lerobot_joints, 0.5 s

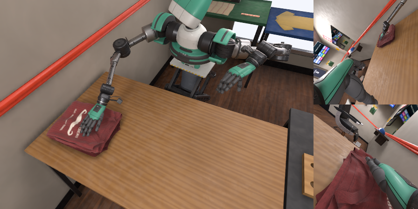R joints 85 32 -87 63 49 -39 44, 744 -180 840, 21 2 -98, 97 9 21, 27, tips 56 104 74, 27 142 98, 5 150 105, -17 144 98, -40 123 85. L joints 108 121 -65 133 118 -61 -26, 360 365 1119, 38 3 -92, -75 59 -29, 96, tips 15 12 123, 21 -106 124, 4 -106 125, -13 -107 122, -28 -104 102. Torso joints 212. Base. Camera 1077 490 1746, -54 -41 -74, -58 81 -3
{"right_j1.pos": 85.4, "right_j2.pos": 32.2, "right_j3.pos": -86.8, "right_j4.pos": 63.3, "right_j5.pos": 49.2, "right_j6.pos": -39.3, "right_j7.pos": 43.9, "right_grip.pos": 28, "right_thumb_x.pos": 55.5, "right_thumb_y.pos": 103.9, "right_thumb_z.pos": 74.4, "right_index_x.pos": 27.3, "right_index_y.pos": 141.8, "right_index_z.pos": 98.2, "right_middle_x.pos": 4.6, "right_middle_y.pos": 150.4, "right_middle_z.pos": 105.4, "right_ring_x.pos": -17.5, "right_ring_y.pos": 144.3, "right_ring_z.pos": 98.2, "right_little_x.pos": -39.9, "right_little_y.pos": 123.4, "right_little_z.pos": 84.7, "left_j1.pos": 107.7, "left_j2.pos": 121.3, "left_j3.pos": -65.2, "left_j4.pos": 133.2, "left_j5.pos": 117.6, "left_j6.pos": -60.6, "left_j7.pos": -25.9, "left_grip.pos": 100, "left_thumb_x.pos": 15.1, "left_thumb_y.pos": 12.0, "left_thumb_z.pos": 122.8, "left_index_x.pos": 21.2, "left_index_y.pos": -105.9, "left_index_z.pos": 124.1, "left_middle_x.pos": 4.1, "left_middle_y.pos": -106.0, "left_middle_z.pos": 125.4, "left_ring_x.pos": -12.7, "left_ring_y.pos": -106.8, "left_ring_z.pos": 121.8, "left_little_x.pos": -28.3, "left_little_y.pos": -104.4, "left_little_z.pos": 102.2, "t1.pos": 211.9, "forward.pos": 0.0, "left.pos": 0.0, "turn_left.pos": 0.0}

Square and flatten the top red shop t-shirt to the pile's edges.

{"right_j1.pos": 86.4, "right_j2.pos": 22.7, "right_j3.pos": -85.4, "right_j4.pos": 50.9, "right_j5.pos": 55.3, "right_j6.pos": -37.9, "right_j7.pos": 35.0, "right_grip.pos": 30, "right_thumb_x.pos": 55.6, "right_thumb_y.pos": 103.5, "right_thumb_z.pos": 75.0, "right_index_x.pos": 26.8, "right_index_y.pos": 142.8, "right_index_z.pos": 97.1, "right_middle_x.pos": 4.6, "right_middle_y.pos": 152.9, "right_middle_z.pos": 102.6, "right_ring_x.pos": -17.4, "right_ring_y.pos": 144.8, "right_ring_z.pos": 97.6, "right_little_x.pos": -39.8, "right_little_y.pos": 122.3, "right_little_z.pos": 85.0, "left_j1.pos": 107.7, "left_j2.pos": 121.3, "left_j3.pos": -65.3, "left_j4.pos": 133.3, "left_j5.pos": 117.5, "left_j6.pos": -60.6, "left_j7.pos": -25.9, "left_grip.pos": 100, "left_thumb_x.pos": 15.2, "left_thumb_y.pos": 12.1, "left_thumb_z.pos": 122.8, "left_index_x.pos": 21.1, "left_index_y.pos": -105.4, "left_index_z.pos": 123.9, "left_middle_x.pos": 4.2, "left_middle_y.pos": -106.2, "left_middle_z.pos": 125.3, "left_ring_x.pos": -12.6, "left_ring_y.pos": -106.2, "left_ring_z.pos": 121.7, "left_little_x.pos": -28.4, "left_little_y.pos": -104.5, "left_little_z.pos": 101.7, "t1.pos": 211.9, "forward.pos": 0.0, "left.pos": 0.0, "turn_left.pos": 0.0}
